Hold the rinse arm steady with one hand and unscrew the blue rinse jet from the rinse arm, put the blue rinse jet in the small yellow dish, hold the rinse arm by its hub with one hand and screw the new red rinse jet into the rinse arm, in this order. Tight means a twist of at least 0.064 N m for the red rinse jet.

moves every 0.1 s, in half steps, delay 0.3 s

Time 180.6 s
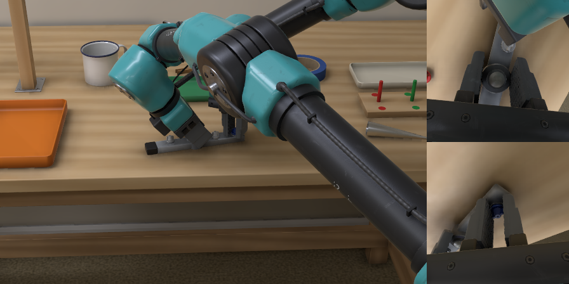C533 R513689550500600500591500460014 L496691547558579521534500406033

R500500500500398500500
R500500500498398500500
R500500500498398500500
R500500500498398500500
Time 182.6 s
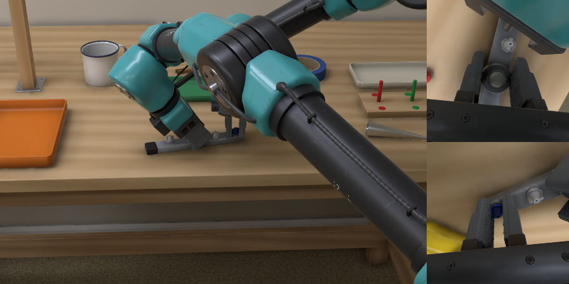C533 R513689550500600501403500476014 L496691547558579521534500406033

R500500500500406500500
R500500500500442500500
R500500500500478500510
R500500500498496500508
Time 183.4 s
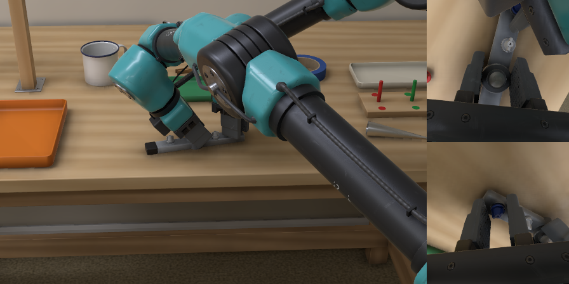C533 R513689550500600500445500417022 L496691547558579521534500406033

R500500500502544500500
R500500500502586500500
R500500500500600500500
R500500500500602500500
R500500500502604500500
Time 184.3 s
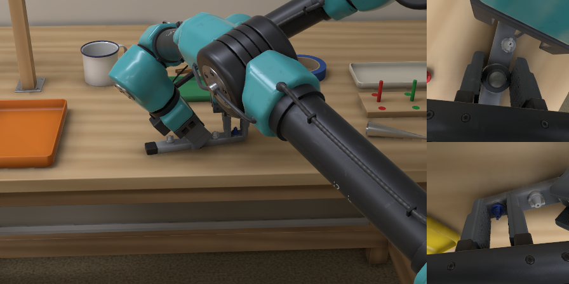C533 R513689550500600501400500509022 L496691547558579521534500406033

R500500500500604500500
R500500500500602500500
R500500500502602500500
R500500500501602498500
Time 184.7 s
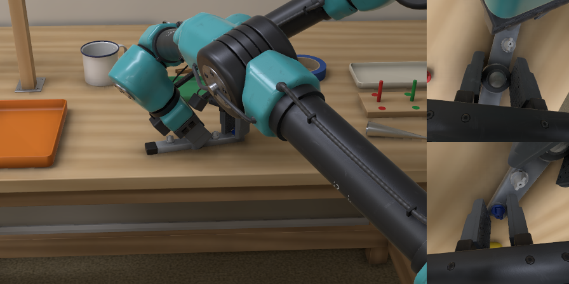C533 R513689550500600500443500582022 L496691547558579521534500406033

R500500500500602500500
R500500500500604500500
R500500500500604500500
R500500500500602500500
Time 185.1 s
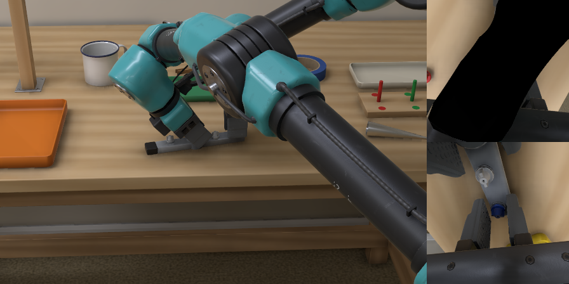C533 R513689550500600501516499599022 L496691547558579521534500406033

R500500500502602500500
R500500500502602500500
R500500500500602500500
R500500500500602500500
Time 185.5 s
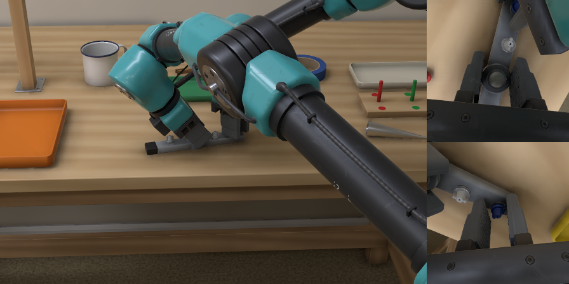C533 R513689550500600501580499560022 L496691547558579521534500406033

R500500500500602500500
R500500500500602500500
R500500500502596500478
R500500500502558500500
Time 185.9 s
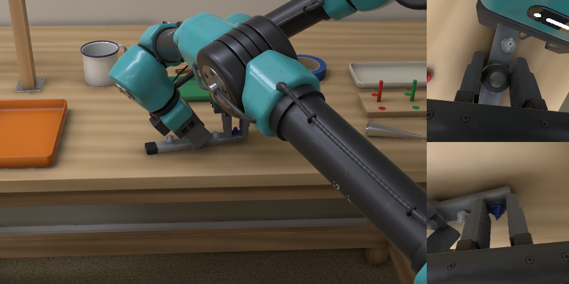C533 R513689550500600500600500498022 L496691547558579521534500406033

R500500500500510500500
R500500500498460500500
R500500500498422500500
R500500500500404500500
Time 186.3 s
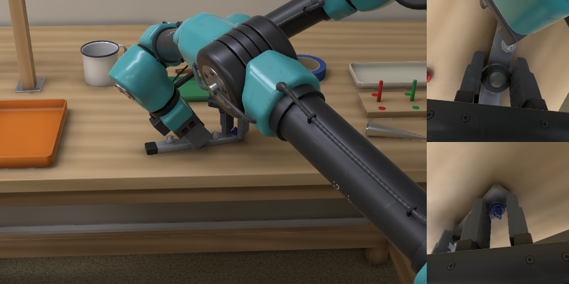C533 R513689550500600501590500456022 L496691547558579521534500406033

R500500500500398500500
R500500500500398500500
R500500500498396500500
R500500500498396500500
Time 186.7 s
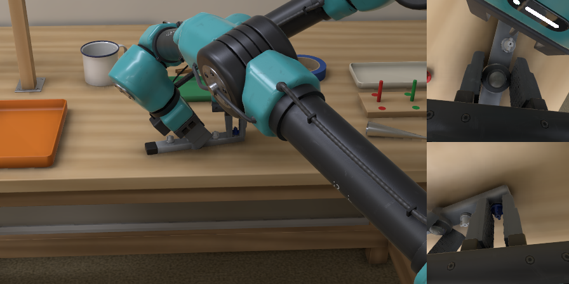C533 R513689550501600501598499520014 L496691547558579521534500406033

R500500500498398500500
R500500500499398502500
R500500500499398502500
R500500500498396500500
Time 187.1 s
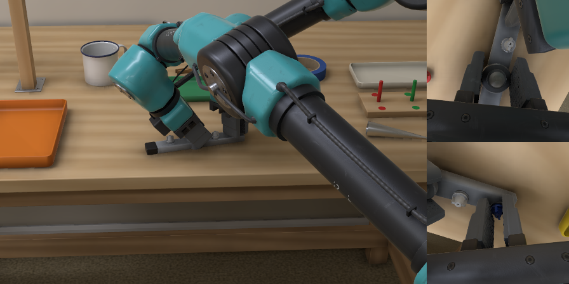C533 R513689550501600501548499588014 L496691547558579521534500406033

R500500500498398500500
R500500500498398500500
R500500500500398500500
R500500500500398500500
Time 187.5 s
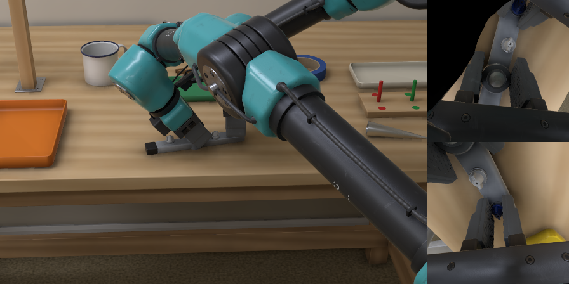C533 R513689550500600501482499598014 L496691547558579521534500406033

R500500500500398498500
R500500500498396499500
R500500498498398500500
R500500500500398500500
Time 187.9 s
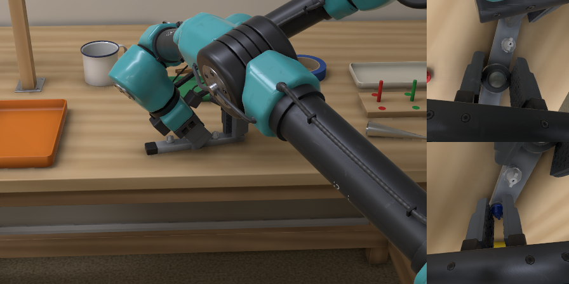C533 R513689550500600501419500559014 L496691547558579521534500406033

R500500500500398500500
R500500500498396500500
R500500500498398500500
R500500500500398500500
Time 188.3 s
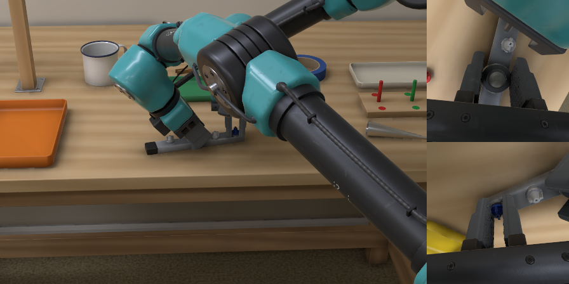C533 R513689550500600501401500486014 L496691547558579521534500406033

R500500500500404500500
R500500500498440500500
R500500500498478500510
R500500500500496500508
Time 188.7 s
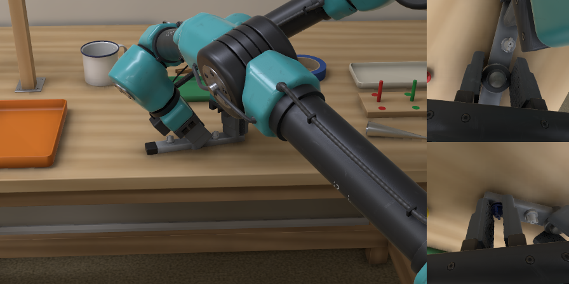C533 R513689550501600501437501423014 L496691547558579521534500406033

hold
hold
hold
hold
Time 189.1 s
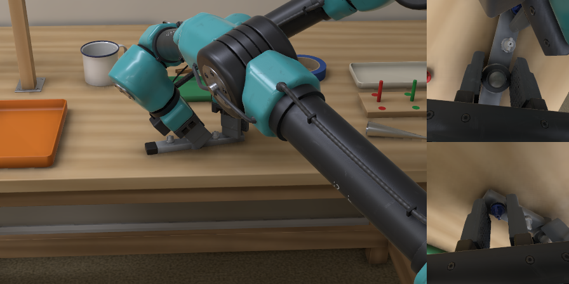C533 R513689550501600501445501417022 L496691547558579521534500406033

R500500500500544500500
R500500500500586500500
R500500500500602500500
R500500500500602500500
R500500500502604500500
R500500500502602500500
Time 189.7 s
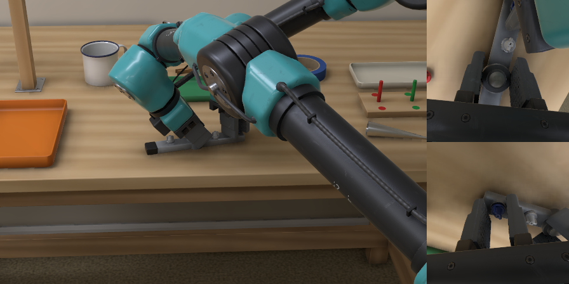C533 R513689550501600500416501445022 L496691547558579521534500406033

R500500498500602500500
R500500500500602500500
R500500500502604500500
R500500500502602500500
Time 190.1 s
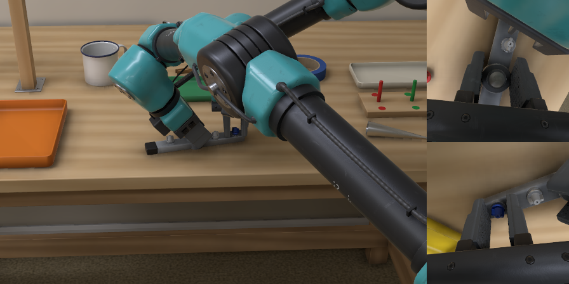C533 R513689550500600500404500528022 L496691547558579521534500406033

R500500500500602500500
R500500500500602500500
R500502500500602500500
R500500500500602500500
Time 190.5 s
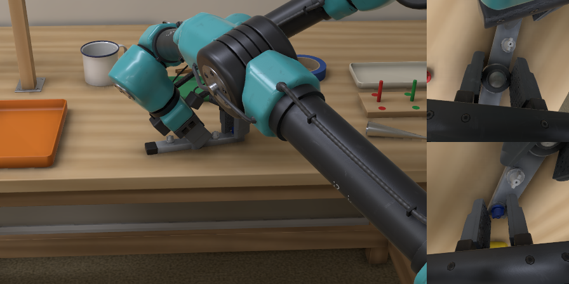C533 R513689550500600501451500587022 L496691547558579521534500406033

R500500500500602500500
R500500500502602500500
R500500500502602500500
R500500500500604500500
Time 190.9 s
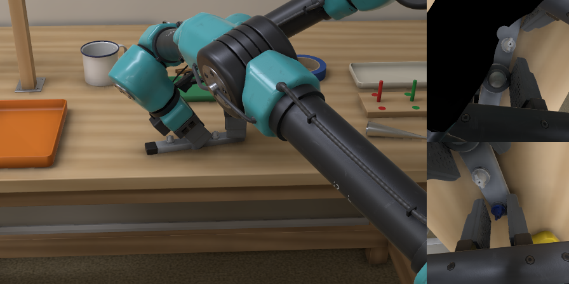C533 R513689550500600500516500599022 L496691547558579521534500406033

R500500500500602500500
R500500500500602500500
R500500500500602500500
R500500500500604500500
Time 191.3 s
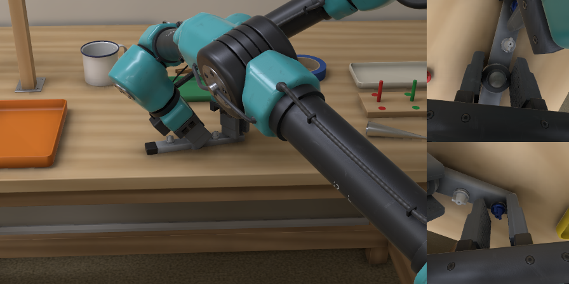C533 R513689550500600501585500552022 L496691547558579521534500406033

R500500500500602500500
R500500500502594500478
R500500500500558500500
R500500500500512500500
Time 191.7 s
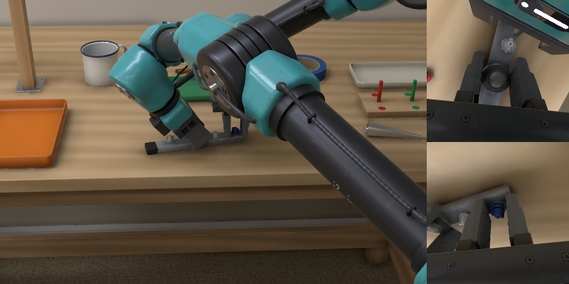C533 R513689550500600500598500478022 L496691547558579521534500406033

R500500500500460500500
R500500500500420500500
R500500500500402500500
R500500500500398500500
